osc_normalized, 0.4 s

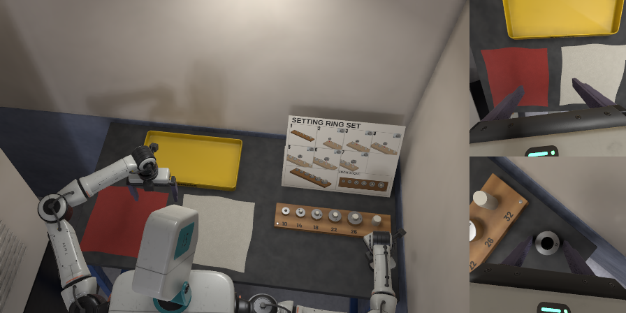R 322 -660 17, 8 -18 -98, -91 -40 0, 80. L 497 127 170, 0 0 -100, 0 -100 0, 128. Base. Camera -332 -199 1739, 54 3 -84, 3 -100 -2

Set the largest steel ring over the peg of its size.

[-0.001, 0.000, 0.000, 0.000, 0.000, 0.000, 0.37, 0.000, 0.000, 0.000, 0.000, 0.000, 0.000, -1.00, 0.000, 0.000, 0.000]
